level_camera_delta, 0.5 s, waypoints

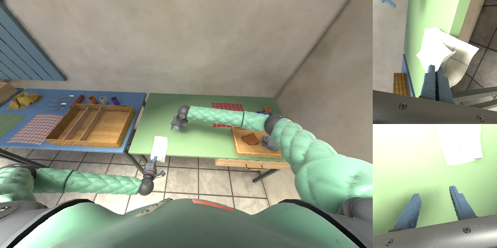R -79 773 544, -33 94 2, -94 -33 5, 50. L -213 833 335, 5 38 92, -2 92 -38, 2. Base. Head 0 52. Camera 1667, 0 79 61, 100 0 0

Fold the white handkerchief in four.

R500500500 L500475480472500501498 B499500500 E501500
